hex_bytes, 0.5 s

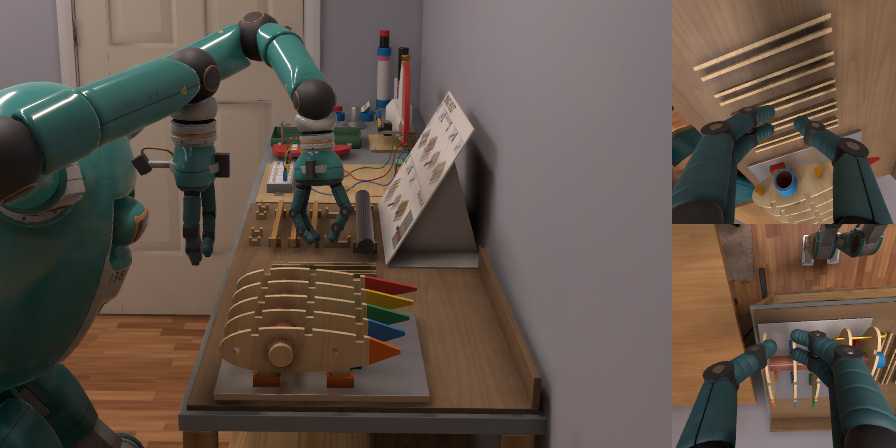R -183 427 1279, 0 100 0, 1 0 100, 15, tips 0 -17 146, 12 15 147, -12 15 146. L -18 526 1662, 7 98 -17, 92 -13 -36, 21, tips 0 20 146, 12 -18 147, -12 -19 147. Base. Camera 628, 0 29 96, 100 -1 0

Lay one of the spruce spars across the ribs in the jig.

800800800800800800E23800800800800800800800800800C5D42E73383D7CA5F9D5E800800800800800800800800800800800800
